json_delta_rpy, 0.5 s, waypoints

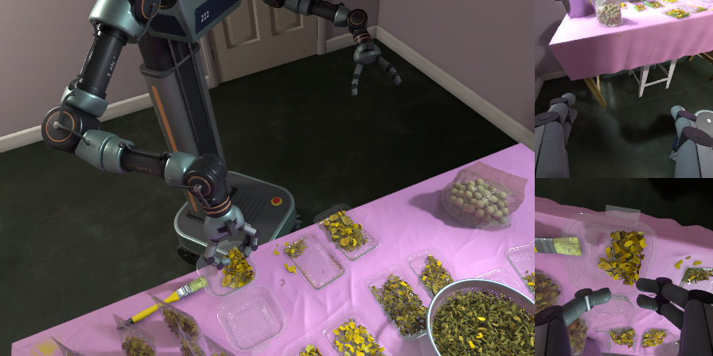R 413 -490 809, 20 -12 -97, 43 90 -2, 30, tips 0 -24 129, 12 23 130, -12 23 131. L 476 314 793, 53 -60 -60, -80 -58 -13, 126, tips 0 75 145, 12 -74 147, -12 -74 147. Camera 805 -894 1613, -40 58 -71, 87 47 -10

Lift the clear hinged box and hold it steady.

{"right": {"position": {"x": -8.3, "y": -18.2, "z": 4.0}, "rotation": {"roll": 0.4, "pitch": -1.8, "yaw": -10.2}, "thumb": {"thumb_x": 0.0, "thumb_y": 0.1, "thumb_z": 0.0}, "index": {"index_x": 0.0, "index_y": 0.1, "index_z": -0.1}, "middle": {"middle_x": 0.0, "middle_y": -0.1, "middle_z": -0.3}}, "left": {"position": {"x": 0.4, "y": 0.1, "z": -0.4}}}
